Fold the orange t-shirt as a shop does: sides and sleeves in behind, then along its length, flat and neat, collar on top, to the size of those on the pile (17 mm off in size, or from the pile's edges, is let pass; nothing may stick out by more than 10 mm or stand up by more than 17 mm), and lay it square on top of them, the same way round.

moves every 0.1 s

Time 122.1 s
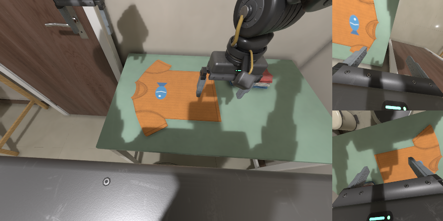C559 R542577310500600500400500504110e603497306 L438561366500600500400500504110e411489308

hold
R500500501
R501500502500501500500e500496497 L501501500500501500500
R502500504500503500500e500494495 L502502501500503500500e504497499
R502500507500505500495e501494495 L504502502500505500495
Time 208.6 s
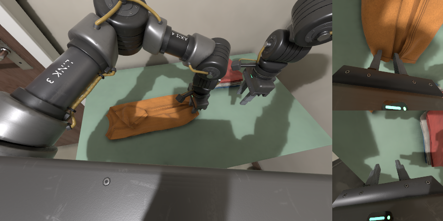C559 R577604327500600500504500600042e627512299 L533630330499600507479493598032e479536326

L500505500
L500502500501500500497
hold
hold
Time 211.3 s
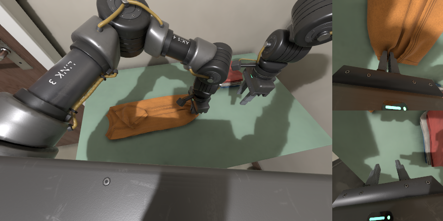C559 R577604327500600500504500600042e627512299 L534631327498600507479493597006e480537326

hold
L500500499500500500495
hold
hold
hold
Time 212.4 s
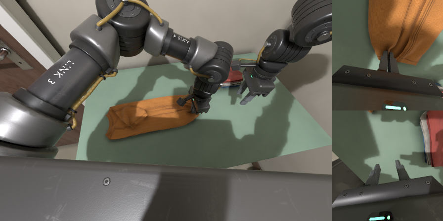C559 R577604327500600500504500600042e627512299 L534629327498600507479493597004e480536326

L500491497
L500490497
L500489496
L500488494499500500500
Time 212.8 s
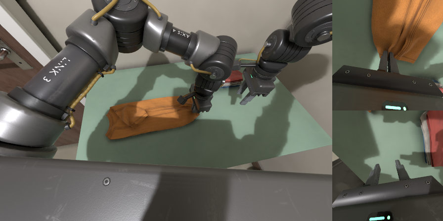C559 R577604327500600500504500600042e627512299 L534626325498600506479494598004e479533325

L500487492498500499500e498490499
L501486491497500499500e497489499
L501486489497500499500e498488498
L501487486497500500500e499487497
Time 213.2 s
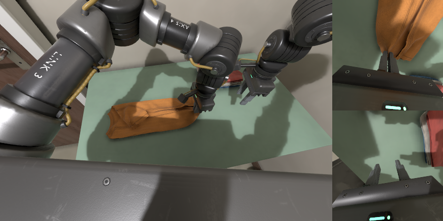C559 R577604327500600500504500600042e627512299 L535619321500600502479498598004e478529325

L501490485498500500500e502486495
L501494484498500500500e502490496
L501498482e503495497
L501499482
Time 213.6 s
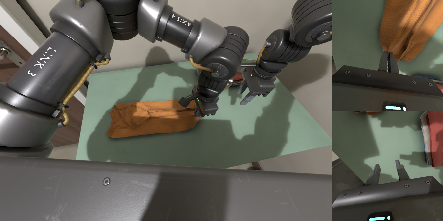C559 R577603327500600500504500600042e627511299 L535617314500600500479500598004e479525323

L501500482
L501500483
L500503485
L500505488
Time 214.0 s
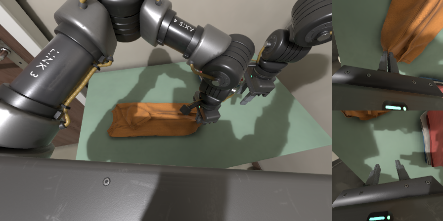C559 R577604327500600500504500600042e627512299 L536617308500600500479500598004e481525323

L500507490
L500507491
L500508492
L500507494
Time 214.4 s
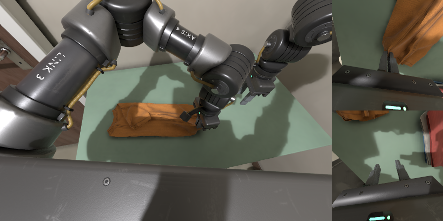C559 R577604327500600500504500600042e627512299 L536621304500600500479500598004e483528322

L499505496
L499503498
hold
hold
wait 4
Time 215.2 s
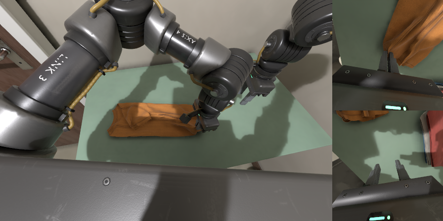C559 R577604327500600500504500600042e627512299 L536622303500600500479500598004e483529322

R499500501500501500500
R498500502500503500500
R497500503499504499497
R497500504499505499500
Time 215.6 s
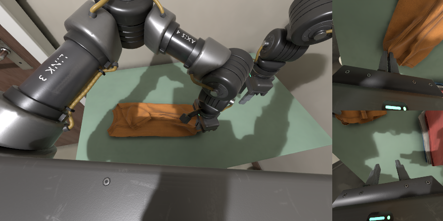C559 R577604328501600499509501600042e626511300 L536622303500600500479500598004e483529322

R496500505499506499500
R495500505499507499500
R495501505499508499496
R494501507498509498500
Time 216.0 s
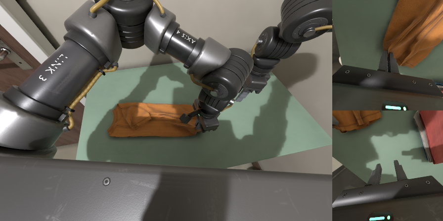C559 R575604330502600497520502598035e623511303 L536622303500600500479500598004e483529322

R493501507498511498500
R492501507498512498500
R491502507498512498494
R490502507498513498500
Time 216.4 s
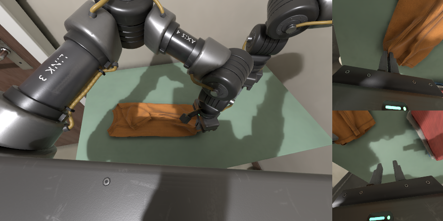C559 R571605333504600494536504593029e618512307 L536622303500600500479500598004e483529322

R490503507498514498497
R489503507498515498500
R489504506498515497497
R488505505497516497500
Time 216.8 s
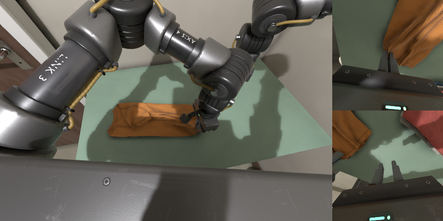C559 R567606336506599489556506583023e611513312 L536622303500600500479500598004e483529322

R488505505497516497496
R487506504497517498500e484504510
R486506503498517498496
R486506502498518497500
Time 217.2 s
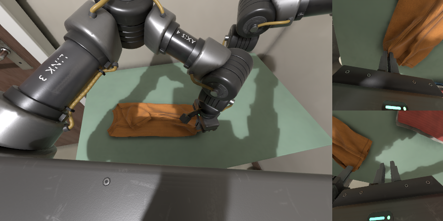C559 R561609337506598484575506566015e605515316 L536622303500600500479500598004e483529322

R486507501497518497497e483504509
R485507501497518497500
R485507500497518497497
R485507499497518497500
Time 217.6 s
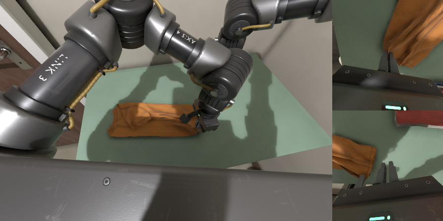C559 R555612337506597477590505544009e598518320 L536622303500600500479500598004e483529322

R486508498497518497500
R484509496498516498500
R483510494498513498500
R481510492498510499500
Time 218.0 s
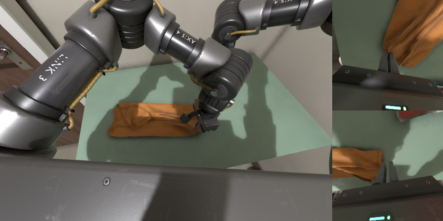C559 R548616335504596473597503523009e594523323 L536622303500600500479500598004e483529322

R479511491498509499497
R480512490499509499500
R482513489499509498492
R484513490499509499500
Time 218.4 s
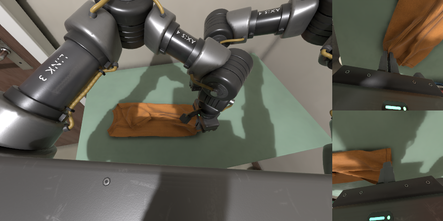C559 R540621331502596471599501510000e590528326 L536622303500600500479500598004e483529322

R487512492498508499500
R492512493498507499500
R495511495499505499500
R497510496500503500500
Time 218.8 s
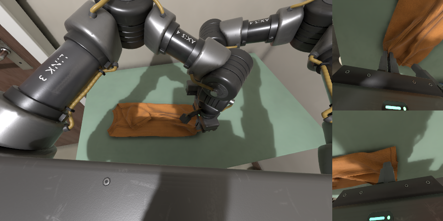C559 R537626329501595469600500501000e588534327 L536622303500600500479500598004e483529322

R498509497
R499508498
R499508498
R499507498
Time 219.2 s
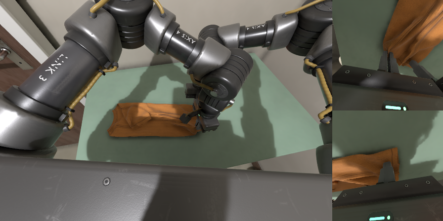C559 R537629328500595469600500501000e588536328 L536622303500600500479500598004e483529322

R500506499
R500505499
R500505499
R500504499
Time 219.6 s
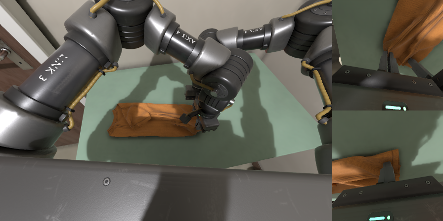C559 R537632327500595469600500501000e588538328 L536622303500600500479500598004e483529322

R500503500
R500502500
hold
R500501499
hold
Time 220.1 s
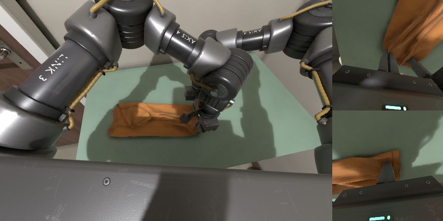C559 R537632327500595469600500501000e588539328 L536622303500600500479500598004e483529322

hold
R500500500
hold
L500500500500500500509
hold
R500501500 L500500500500500500509
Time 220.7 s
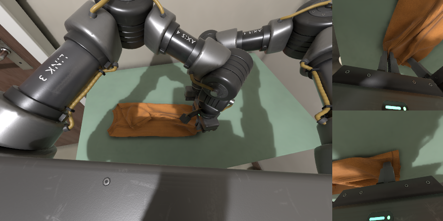C559 R537632327500595469600500501000e588539328 L536622303500600500479500598005e483529322

hold
R500502500
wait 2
L500500499
L500499498500501500500
L500499498
